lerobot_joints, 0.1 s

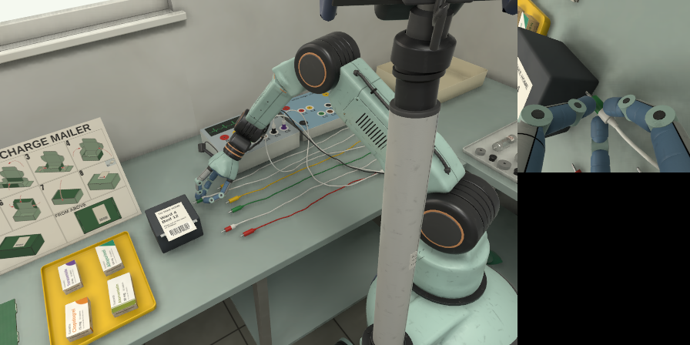R joints -14 43 91 64 48 53, 510 309 39, -1 71 -71, 1 -71 -71, 11, tips 0 -18 147, 11 2 144, -12 2 145. Torso joints 269. Base. Camera -252 528 785, 67 -36 -65, -52 -85 -6
{"j1.pos": -13.7, "j2.pos": 43.4, "j3.pos": 91.1, "j4.pos": 64.0, "j5.pos": 47.8, "j6.pos": 52.9, "grip.pos": 8, "thumb_x.pos": 0.0, "thumb_y.pos": -17.8, "thumb_z.pos": 146.7, "index_x.pos": 10.7, "index_y.pos": 2.1, "index_z.pos": 144.4, "middle_x.pos": -11.9, "middle_y.pos": 1.8, "middle_z.pos": 144.6, "t1.pos": 269.0, "forward.pos": 0.0, "left.pos": 0.0, "turn_left.pos": 0.0}

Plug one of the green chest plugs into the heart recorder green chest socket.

{"j1.pos": -13.7, "j2.pos": 43.2, "j3.pos": 91.0, "j4.pos": 63.7, "j5.pos": 48.0, "j6.pos": 53.3, "grip.pos": 0, "thumb_x.pos": 0.0, "thumb_y.pos": -17.8, "thumb_z.pos": 146.6, "index_x.pos": -3.1, "index_y.pos": 1.4, "index_z.pos": 138.0, "middle_x.pos": 2.3, "middle_y.pos": 1.1, "middle_z.pos": 137.6, "t1.pos": 269.0, "forward.pos": 0.0, "left.pos": -0.1, "turn_left.pos": 0.0}
